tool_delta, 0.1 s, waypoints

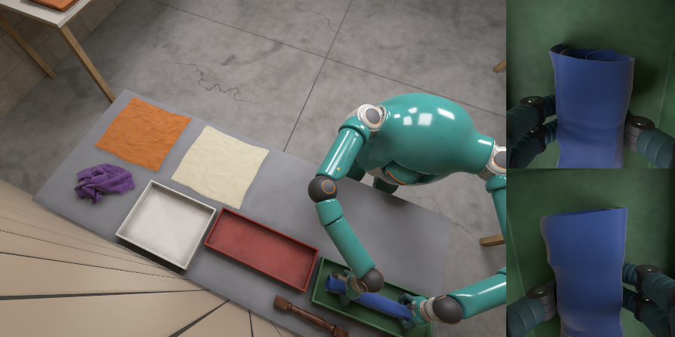R 363 1079 3, -4 99 -10, 36 10 93, 34, tips 0 -26 145, 12 25 147, -12 25 147. L 570 1082 -78, -4 99 -10, -37 -11 -92, 34, tips 0 25 145, 12 -26 147, -12 -25 146. Base. Camera 1116, 2 91 42, 100 -2 0

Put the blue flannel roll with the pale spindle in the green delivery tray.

R499503504500500500486t500517495i500487496m500487496 L500500504501500501486t500483495i500514496m500513496 B500500500
